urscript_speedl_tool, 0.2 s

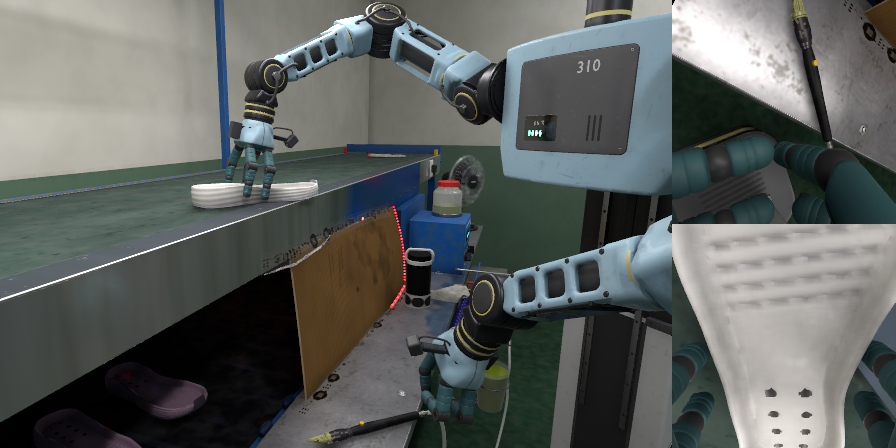R -179 117 902, -19 97 -12, 53 0 -85, 93, tips 18 -54 131, 19 55 131, -19 55 131, -19 -56 132. L 145 405 631, -32 86 39, -8 -43 90, 0, tips 1 0 132, 19 -13 106, -19 -13 105, -19 12 106. Camera 1220, 0 21 98, 100 0 0

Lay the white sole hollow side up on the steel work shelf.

speedl(in_tool([0.000, 0.000, 0.000, 0.00, 0.00, 0.00]), a=5) # right
rq_move(64) # right
set_thumb([0.000, 0.015, 0.000]) # right
set_index([0.000, -0.015, 0.000]) # right
set_middle([0.000, -0.011, 0.000]) # right
set_ring([0.000, 0.012, 0.000]) # right
speedl(in_tool([0.000, 0.000, 0.000, 0.00, 0.00, 0.00]), a=5) # left
rq_move(255) # left
set_thumb([0.000, 0.000, 0.000]) # left
set_index([0.000, 0.000, 0.000]) # left
set_middle([0.000, 0.000, 0.000]) # left
set_ring([0.000, 0.000, 0.000]) # left
